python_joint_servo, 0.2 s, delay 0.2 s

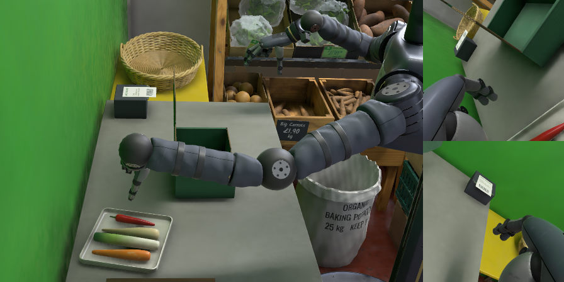R joints 15 62 -4 130 52 -72 28, 490 -302 181, 20 4 -98, 96 20 21, 96, tips 15 -12 123, 23 106 124, 6 107 126, -10 40 67, -21 39 60. L joints 63 37 -18 39 78 -93 -98, 659 407 127, 26 -6 -96, -15 98 -10, 74, tips 15 -4 125, 24 -92 126, 6 -95 125, -10 -40 66, -21 -39 60. Torso joints 717. Base. Camera 195 1449 954, 22 -82 -52, -96 -29 5
right.servo_j([0.253, 1.079, -0.075, 2.265, 0.910, -1.259, 0.481])
right.gripper.move(0.096)
right.move_thumb(0.015, -0.012, 0.123)
right.move_index(0.023, 0.106, 0.124)
right.move_middle(0.006, 0.107, 0.126)
right.move_ring(-0.010, 0.040, 0.067)
right.move_little(-0.021, 0.039, 0.060)
left.servo_j([1.098, 0.644, -0.321, 0.688, 1.361, -1.625, -1.703])
left.gripper.move(0.074)
left.move_thumb(0.015, -0.004, 0.125)
left.move_index(0.024, -0.092, 0.126)
left.move_middle(0.006, -0.095, 0.125)
left.move_ring(-0.010, -0.040, 0.066)
left.move_little(-0.021, -0.039, 0.060)
torso.move(0.717)
base.move(0.000, 0.000, 0.000)

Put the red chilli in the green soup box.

right.move_thumb(0.016, -0.012, 0.123)
right.move_index(0.024, 0.106, 0.124)
right.move_middle(0.006, 0.106, 0.125)
right.move_ring(-0.010, 0.040, 0.066)
left.servo_j([1.055, 0.646, -0.306, 0.701, 1.364, -1.583, -1.732])
left.gripper.move(0.040)
left.move_thumb(0.015, -0.023, 0.124)
left.move_index(0.024, -0.074, 0.125)
left.move_middle(0.006, -0.075, 0.125)
left.move_ring(-0.010, -0.040, 0.067)
left.move_little(-0.021, -0.039, 0.061)
